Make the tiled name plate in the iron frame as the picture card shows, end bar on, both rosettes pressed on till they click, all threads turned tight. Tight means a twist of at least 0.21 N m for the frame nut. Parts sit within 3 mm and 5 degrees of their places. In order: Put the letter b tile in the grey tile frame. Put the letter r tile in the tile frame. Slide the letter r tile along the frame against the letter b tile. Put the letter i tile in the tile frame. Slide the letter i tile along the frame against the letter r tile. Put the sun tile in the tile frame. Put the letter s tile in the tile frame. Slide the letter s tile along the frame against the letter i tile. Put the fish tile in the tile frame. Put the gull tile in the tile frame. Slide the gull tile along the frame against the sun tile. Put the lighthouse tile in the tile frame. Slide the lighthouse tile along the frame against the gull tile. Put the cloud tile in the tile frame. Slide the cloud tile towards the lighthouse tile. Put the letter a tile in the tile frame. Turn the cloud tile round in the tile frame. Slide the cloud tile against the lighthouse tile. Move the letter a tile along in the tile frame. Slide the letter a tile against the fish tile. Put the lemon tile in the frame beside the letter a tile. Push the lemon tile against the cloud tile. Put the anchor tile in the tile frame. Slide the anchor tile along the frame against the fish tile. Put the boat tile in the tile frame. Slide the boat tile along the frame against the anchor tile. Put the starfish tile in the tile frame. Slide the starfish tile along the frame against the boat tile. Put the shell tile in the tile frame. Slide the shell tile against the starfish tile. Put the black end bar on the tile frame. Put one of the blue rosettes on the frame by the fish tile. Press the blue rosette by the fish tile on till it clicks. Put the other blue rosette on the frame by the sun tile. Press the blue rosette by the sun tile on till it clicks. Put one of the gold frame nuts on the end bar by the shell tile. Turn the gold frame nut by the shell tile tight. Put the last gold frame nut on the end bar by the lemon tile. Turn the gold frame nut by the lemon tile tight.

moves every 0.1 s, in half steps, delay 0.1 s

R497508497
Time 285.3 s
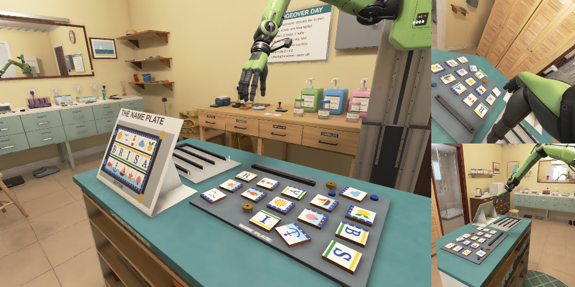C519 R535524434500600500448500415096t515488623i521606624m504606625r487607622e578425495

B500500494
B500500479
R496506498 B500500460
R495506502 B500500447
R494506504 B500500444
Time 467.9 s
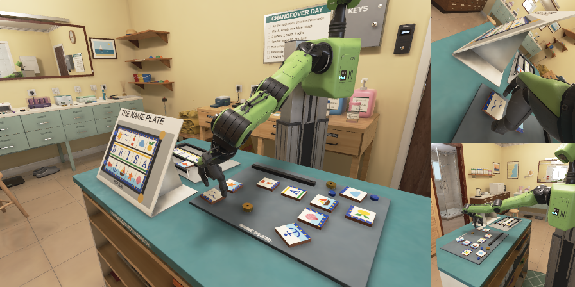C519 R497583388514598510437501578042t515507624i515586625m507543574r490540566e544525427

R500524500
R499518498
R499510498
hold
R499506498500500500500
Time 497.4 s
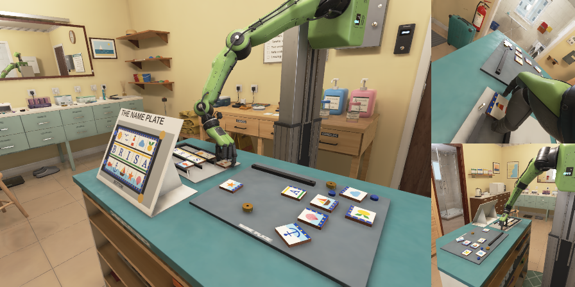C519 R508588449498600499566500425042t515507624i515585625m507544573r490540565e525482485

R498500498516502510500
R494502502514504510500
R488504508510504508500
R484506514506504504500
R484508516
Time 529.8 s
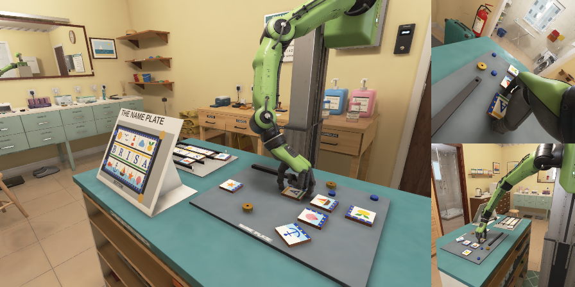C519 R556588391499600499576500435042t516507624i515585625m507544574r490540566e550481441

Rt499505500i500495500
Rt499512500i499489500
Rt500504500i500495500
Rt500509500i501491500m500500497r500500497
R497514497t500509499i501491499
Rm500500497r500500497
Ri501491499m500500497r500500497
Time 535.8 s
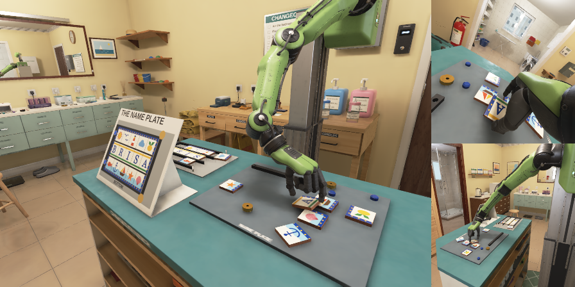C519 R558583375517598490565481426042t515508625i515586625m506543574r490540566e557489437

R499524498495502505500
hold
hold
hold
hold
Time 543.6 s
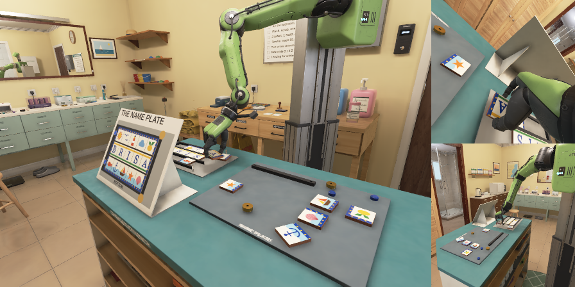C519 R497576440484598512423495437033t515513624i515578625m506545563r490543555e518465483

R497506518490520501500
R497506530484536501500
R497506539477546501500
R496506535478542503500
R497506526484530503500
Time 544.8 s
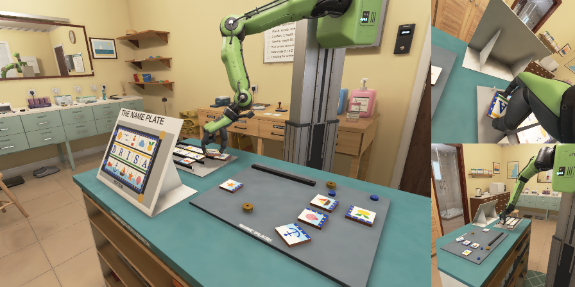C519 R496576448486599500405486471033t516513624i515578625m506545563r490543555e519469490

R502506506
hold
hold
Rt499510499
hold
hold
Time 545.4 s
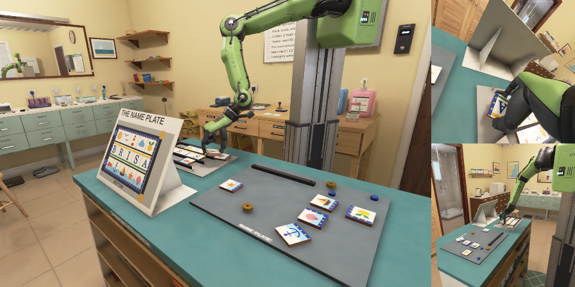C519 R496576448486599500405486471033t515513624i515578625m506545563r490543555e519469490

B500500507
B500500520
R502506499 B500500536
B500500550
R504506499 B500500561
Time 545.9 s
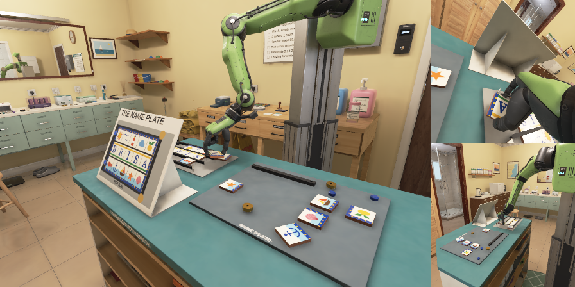C519 R499576441486599499407486466033t514513624i515578625m506545563r490543555e521469484

B500500570
R502504502t502510499 B500500575
B500500578
B500500577
B500500572
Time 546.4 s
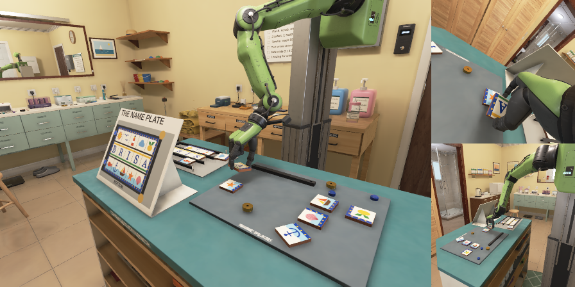C519 R518576413486599496417486446033t515513624i515578625m506545563r490543555e532469456

B500500565
B500500555
B500500544
R499506504 B500500529
R497506503 B500500514
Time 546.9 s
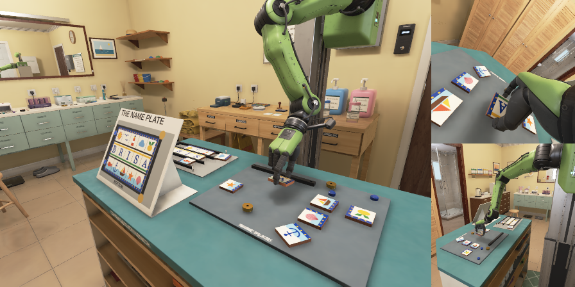C519 R547576387488599493433486427033t516513624i515578625m506545563r490543555e546469435

R495506505 B496500503
B486500499
R497504505 B474500499
Rt499510499 B463500499
B453500499
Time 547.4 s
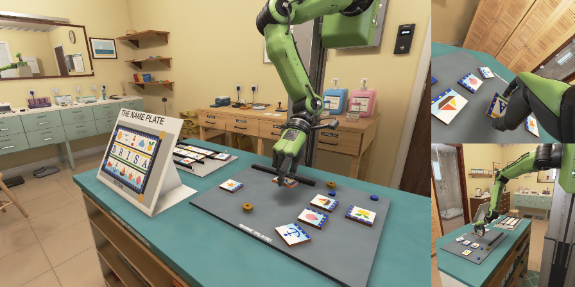C519 R547576388488599493434486426033t516513624i515578625m506545563r490543555e544469436

B444500500
B437500500
B433500500
B431500500
B431500500
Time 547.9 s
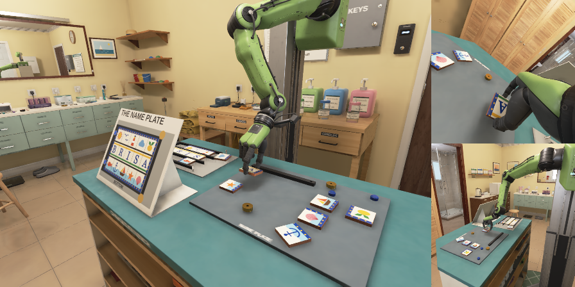C519 R524576408488599493434486426033t514513624i515578625m506545563r490543555e523469456

B433500500
B437500500
B444500500
B452500500
Rt502510499 B461500500
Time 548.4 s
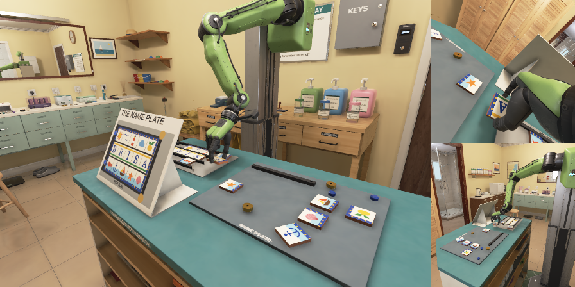C519 R498576430488599492434486426033t514513624i515578625m506545563r490543555e498469477

B472500500
B484500500
hold
hold
hold
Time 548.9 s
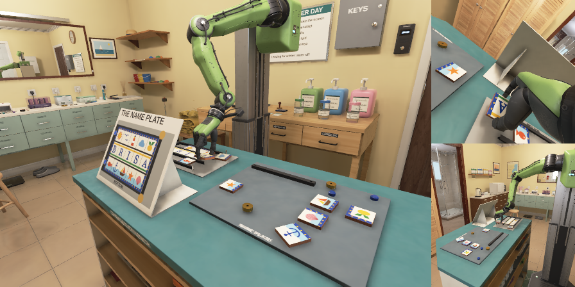C519 R489576438488599492434486426033t516513624i515578625m506545563r490543555e488469486

hold
hold
Rt500510499
hold
hold
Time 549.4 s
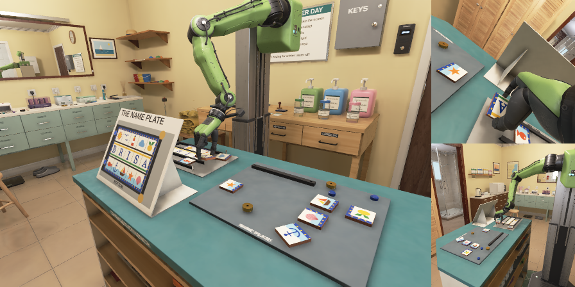C519 R489576438488599492434486426033t516513624i515578625m506545563r490543555e488469486

hold
hold
R497514505501500494500
R494522507503500488500
R491532510503502480500
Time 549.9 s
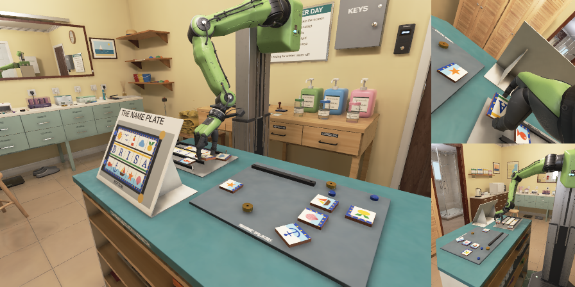C519 R489577438489599493434487426033t516513624i515578625m506545563r490543555e488469486

R491536510504502476500
R494532509503502482500
R497526503502500490500
R500522500
R500518500
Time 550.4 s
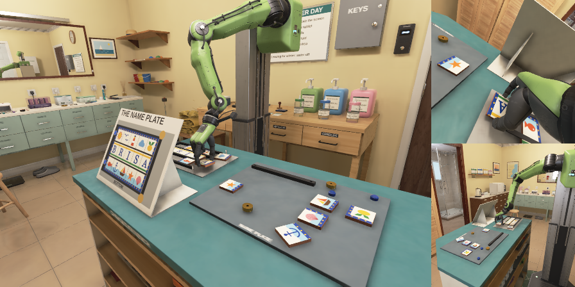C519 R488584440504600496432500426033t516513624i515578625m506545563r490543555e487473491

hold
hold
Rt499510499
hold
hold
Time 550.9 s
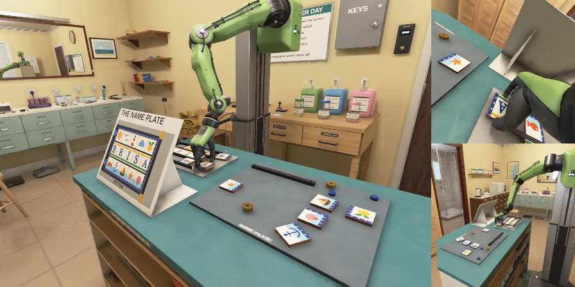C519 R488586440504600496432500426033t515513624i515578625m506545563r490543555e487475492

hold
R500502498
R500500498
R500500498
hold
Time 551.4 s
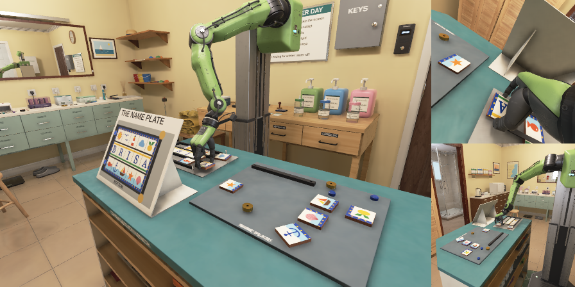C519 R488585440504600496432500426033t514513624i515578625m506545563r490543555e487475492

hold
R500508500500502500500
R500514500
R500516500
R500514498
R500512498500500500500
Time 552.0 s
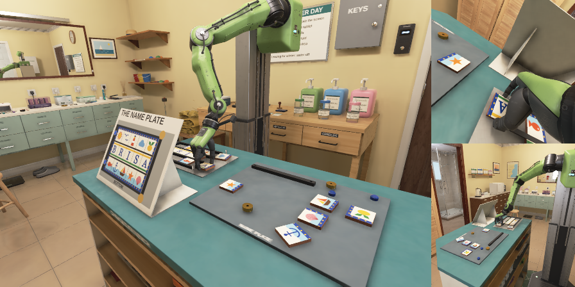C519 R488587440504600496432500427033t514513624i515578625m506545563r490543555e488477493

R500508498
Rt502510499
hold
hold
R500506498t500505500i500496500
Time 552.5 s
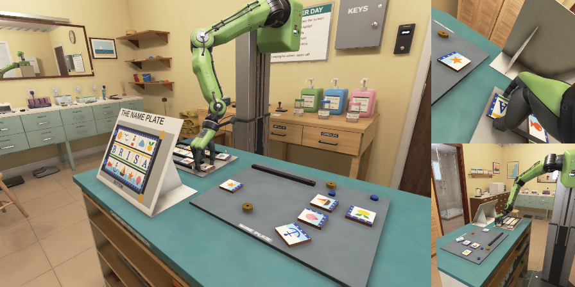C519 R488588439505600496432500427033t515513624i515578625m506545563r490543555e488479494

Rt499500500i500501500
Rt500498500i500501500
Rt500497500i500502500
Rt500496500i500503500
Rt500496500i500506500m500499503r500499503
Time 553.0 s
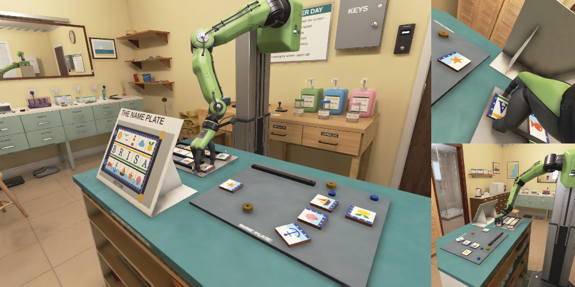C519 R488588439504600496432500427037t514510624i515580625m506545563r490543555e488479494

Ri500507500m500499506r500499505
Rt501499500i501506500r500499505
Rm500500506r500499505
Ri500501500m500500506r500499505
R500496502i499498500r500499504
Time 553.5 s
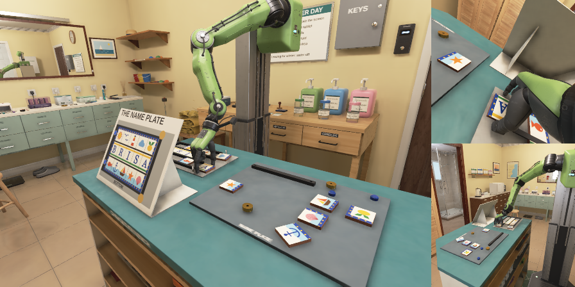C519 R488589439504600496432500427043t515507624i516588625m506543570r490542562e488479494

R500486500499502504500m500500503r500499503
R500474500499502506500i500498500
R504468501496502507500
R517468504499500506500
R540478506499496504500
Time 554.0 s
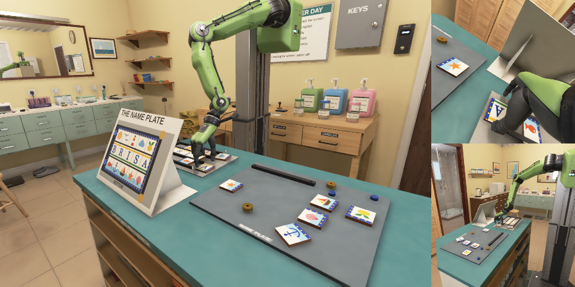C519 R489582439500600494431496428042t515507624i515586625m506543574r490540566e487473491

R568482509501490502500
R594478514502484500500
R610468522504480501500
R616460530504478501500
R610456537504478501500
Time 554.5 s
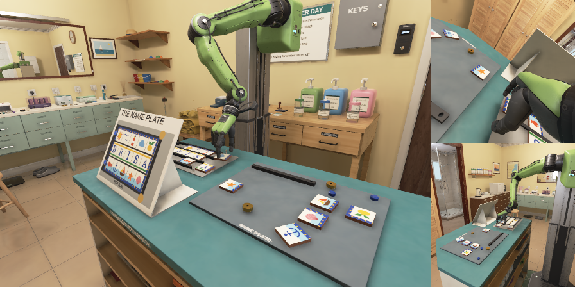C519 R510574442499600496440496420042t515507624i515586625m506543574r490540566e489468484

R599454540504480501500
R577462536504484501500
R553474528502488500500
R530488518
hold
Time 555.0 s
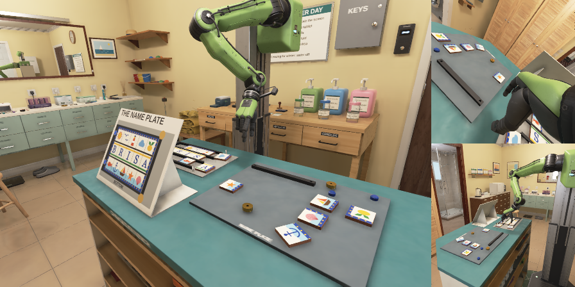C519 R531563450499600498453497412042t515507624i515586625m506543574r490540566e491465478

R503506505500498500500
hold
R501508502
hold
hold
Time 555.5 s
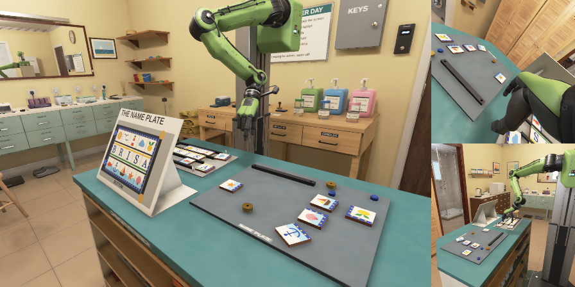C519 R531563451498600498454498411042t515507624i515586625m506543574r490540566e491465478

hold
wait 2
R503508505500500500500
R503510505
hold
hold
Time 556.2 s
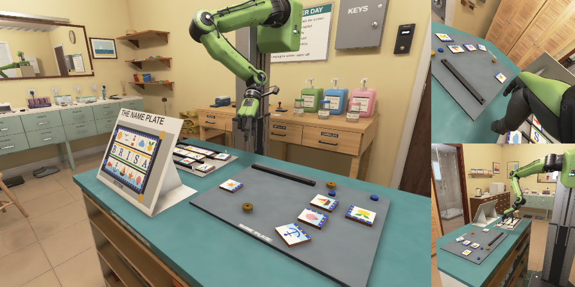C519 R532563451499600499453498412042t515507624i515586625m506543574r490540566e491466479

hold
B498500500
B490500499
B474500497
B459500495
B449500493
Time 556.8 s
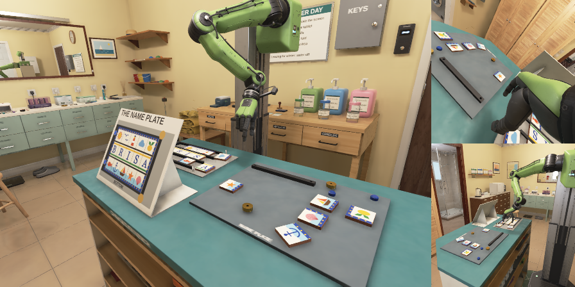C519 R529563453498600499453498412042t515507624i515586625m506543574r490540566e487466483

B447500492
B452500493
R506506499500500500500 B465500495
B483500497
hold
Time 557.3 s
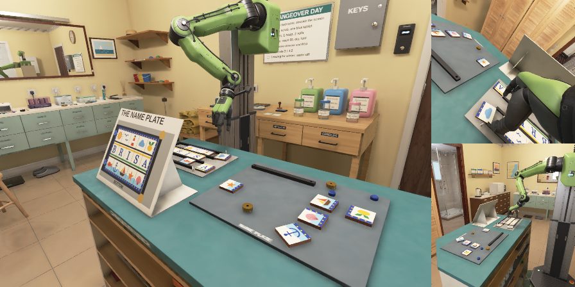C519 R506563472499600498451498413042t515507624i515586625m506543574r490540566e468466501

hold
hold
hold
hold
R499508506
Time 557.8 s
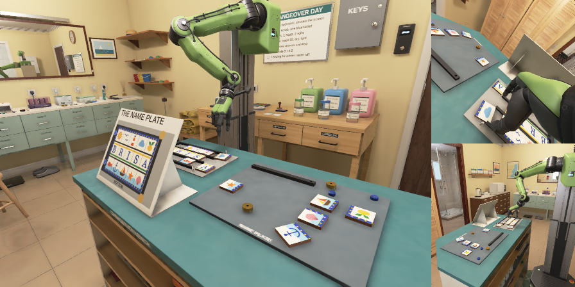C519 R507563471499600499451498413042t515507624i515586625m506543574r490540566e467466501

R504520501e502506490
R504538501e502524492
R502554502e500544500
R501560504e498552510
R501558504e499548504
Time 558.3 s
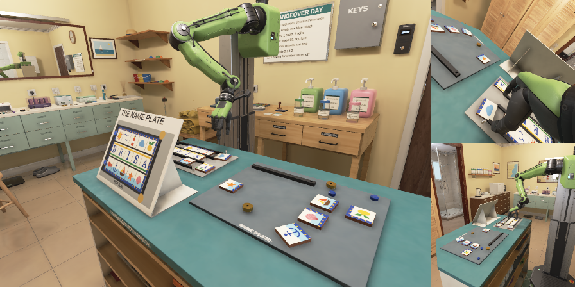C519 R507569471498600499451498413042t515507624i515586625m506543574r490540566e466472503

R501548504e504532484
R502532502e509508469
Re508496475
hold
R501506506
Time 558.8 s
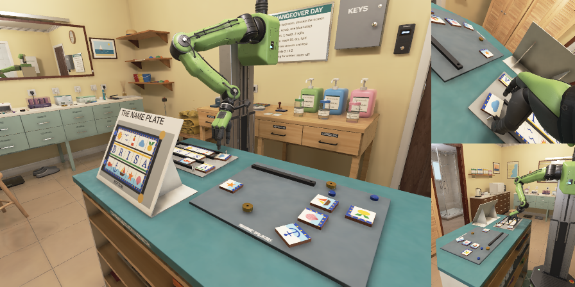C519 R507578471499600498451498413042t515507624i515586625m506543574r490540566e467481501

hold
hold
R505520487500498498500
R506534473499496496500
R507540469499498494500
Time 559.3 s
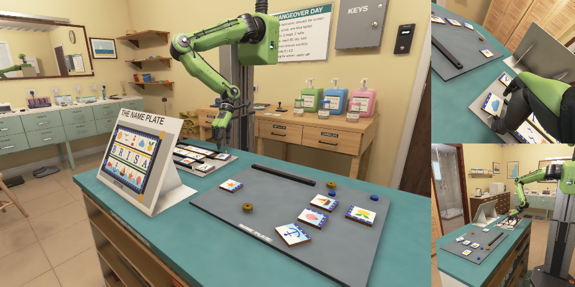C519 R507579471499600499452498413042t515507624i515586625m506543574r490540566e466482503

R506538475499498496500
R506534485500498500500
R503530495501498504500
R504526499503500505500
R503522503503500505500
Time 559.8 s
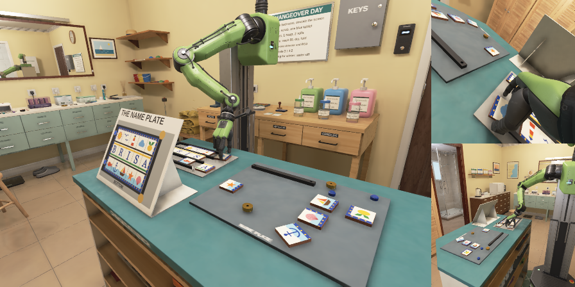C519 R508586465501600499453500412042t515507624i515586625m506543574r490540566e467494512

R502514502
hold
hold
Rt500504500i500495500
Rt500512500i500488500
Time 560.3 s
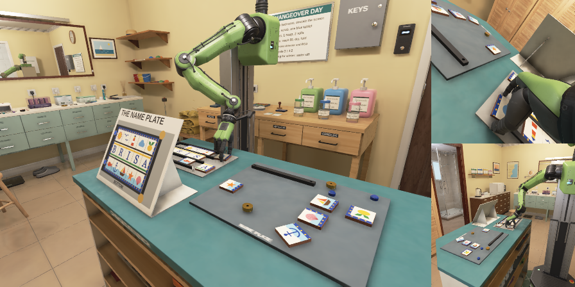C519 R509589465499600500453500412043t515507624i515586625m506543574r490540566e468498514

Rt500504500i500495500
Rt500508500i501491500m500500497r500500498
Rt500508500i501492500r500500497
Ri501491500m500500497
Rt500508499i501491499m500500497r500500497
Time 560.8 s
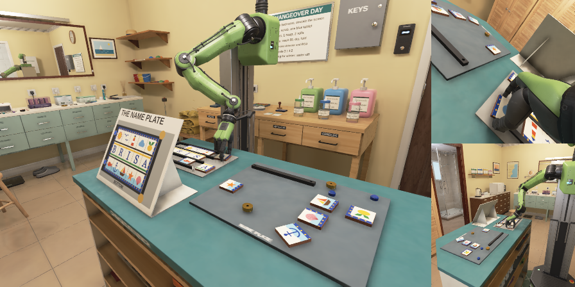C519 R509588465499600500453500412035t515513624i515581625m506543572r490541564e468498514

Ri501490499m500500497r500500497
hold
Rt501508499i501490499m500500497r500500497
hold
Rm500500497r500501497
hold
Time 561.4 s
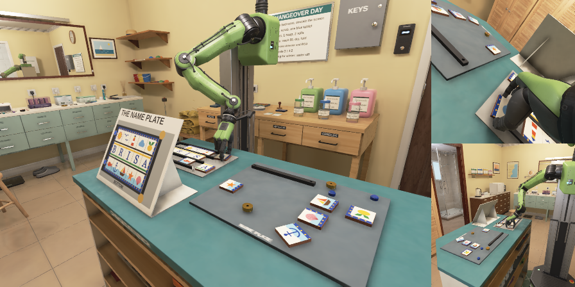C519 R509589465499600500453500412033t515514624i515580625m506544567r490541559e468498514

Rm500500497
Rm500501498r500501499
hold
hold
R504510501500500498500
R509510498498500498500
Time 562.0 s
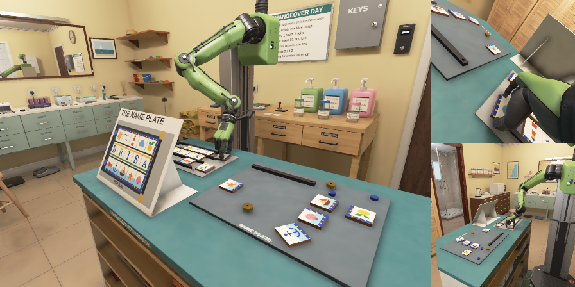C519 R509589465499600500453500412033t515514624i515580625m506544563r490542556e468498514

R516510493499500496500
R519510488497500495500
R519508488497500495500
R514506491497500495500
R507492495497500497500
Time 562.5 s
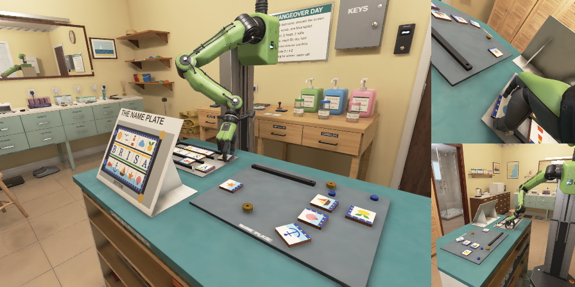C519 R512589462502600499453500412033t514514624i515579625m506544563r490542556e469500514

R502476498494500499500
R501468504
R503474507496498499500
R503488507
R503500505
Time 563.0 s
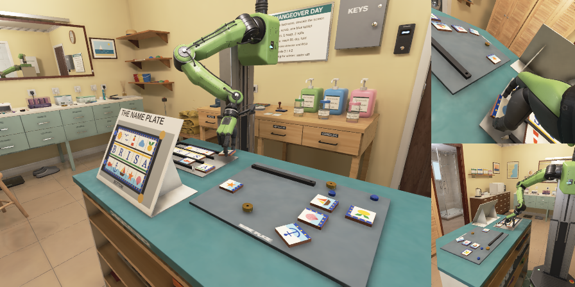C519 R513582461503600495454497411033t515513624i515579625m506544563r490542556e467492507

hold
hold
hold
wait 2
R499506504
hold
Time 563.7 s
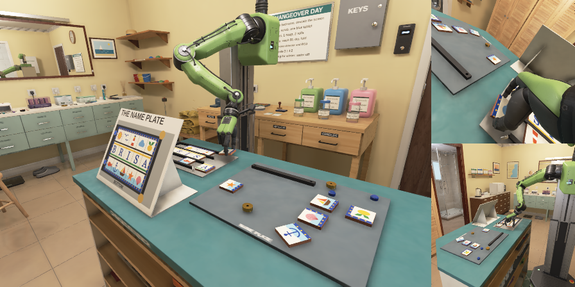C519 R513581462503600495454497411033t515513624i515579625m506544563r490542556e467491507

hold
hold
R501502504
R501488504e499476494
R502470502e499458496
R502456502e499444494
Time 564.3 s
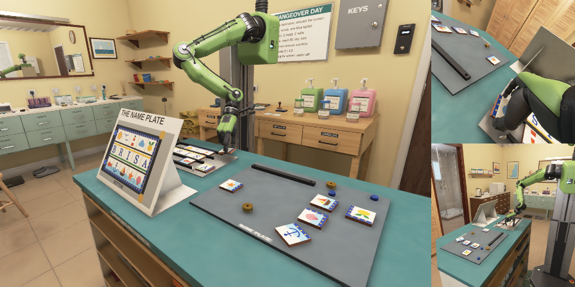C519 R513580462503600495454497411033t515513624i515579625m506544563r490542556e467489506

R501452504e501438488
R501456504e500440490
R500466502e500454500
R500482502e500472502
R502496502e500486498
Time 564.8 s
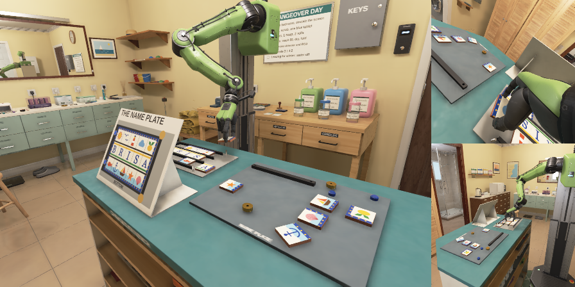C519 R513567462503600495454497411033t515513624i515579625m506544563r490542556e467477506

Re500492492
hold
hold
hold
R501510504502492500500
